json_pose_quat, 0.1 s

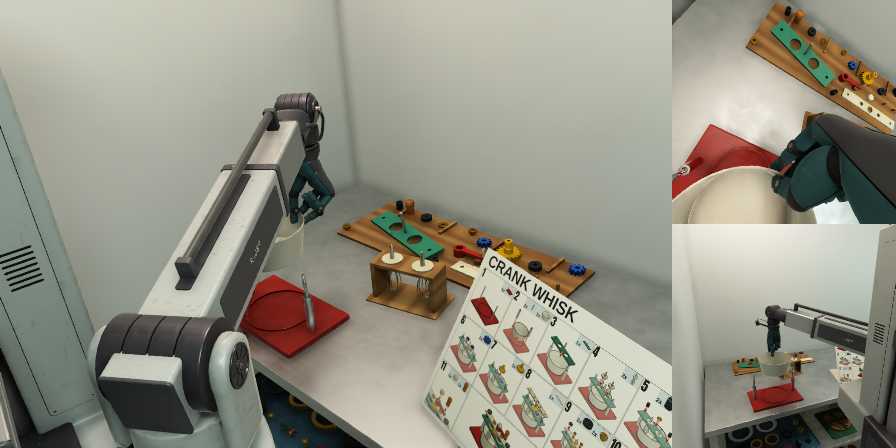R 453 439 1074, -58 1 -81, 81 -1 -58, 0, tips 13 41 122, 24 51 120, 3 53 121, -8 28 65, -16 31 57. Base. Camera -70 -682 1701, 42 78 -47, 84 -53 -11
{"arm": {"position": [0.453, 0.439, 1.074], "rotation": [0.218, -0.676, -0.670, 0.214], "gripper": 0.000, "thumb": [0.013, 0.041, 0.122], "index": [0.024, 0.051, 0.120], "middle": [0.003, 0.053, 0.121], "ring": [-0.008, 0.028, 0.065], "little": [-0.016, 0.031, 0.057]}, "base": [0.000, 0.000, 0.000]}

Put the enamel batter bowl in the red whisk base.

{"arm": {"position": [0.454, 0.439, 1.072], "rotation": [0.219, -0.676, -0.669, 0.218], "thumb": [0.019, 0.071, 0.105], "index": [0.021, 0.040, 0.116], "middle": [0.005, 0.040, 0.115], "ring": [-0.008, 0.028, 0.064], "little": [-0.016, 0.030, 0.058]}}
